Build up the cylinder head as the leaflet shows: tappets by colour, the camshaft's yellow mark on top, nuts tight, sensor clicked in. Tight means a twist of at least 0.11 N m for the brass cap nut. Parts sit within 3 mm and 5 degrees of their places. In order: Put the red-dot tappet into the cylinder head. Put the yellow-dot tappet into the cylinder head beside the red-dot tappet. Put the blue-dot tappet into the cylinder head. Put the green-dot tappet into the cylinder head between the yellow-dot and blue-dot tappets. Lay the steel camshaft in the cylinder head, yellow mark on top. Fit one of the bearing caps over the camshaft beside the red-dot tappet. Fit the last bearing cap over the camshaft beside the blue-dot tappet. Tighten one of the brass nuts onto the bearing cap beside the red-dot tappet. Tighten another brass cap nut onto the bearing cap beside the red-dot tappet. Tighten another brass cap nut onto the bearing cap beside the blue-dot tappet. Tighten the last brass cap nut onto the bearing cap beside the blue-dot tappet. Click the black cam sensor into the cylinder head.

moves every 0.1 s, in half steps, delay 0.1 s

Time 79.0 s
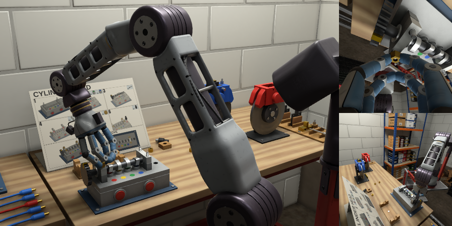C518 R456612488536588469566500575010t518487646i518513645m482505642r482495643e500518452

R494502494497628501500i501456469
R493502496499628502500i501456469
R494500499500628500500i501456469
R493500501500628500500i501456469
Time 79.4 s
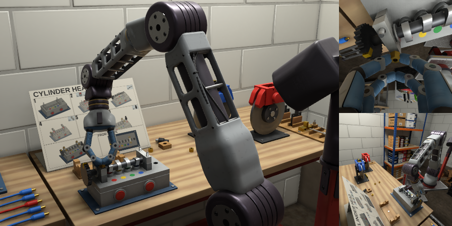C518 R453612487499588452600500498010t518487646i518513645m482505642r482495643e511513452

R495500502499628502500i501457468
R495500504499622502500t500523488i501469482m500476484r500525484
R497500505499604502500t500506498i500492497m500494497r500507497
R498500503500578500500t500499500i500500501m500500501r500500501
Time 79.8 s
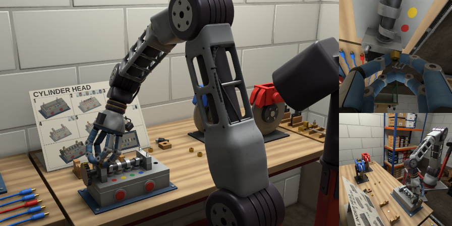C518 R450612488463588469565500424011t518487646i518513645m482505643r482495643e522507441

R499500502500544500500i500501500m500500499r500499500
Rt500500499m500500499
R500502500i500501499m500500499r500500499
Rt500498500i500503500m500502500r500498500
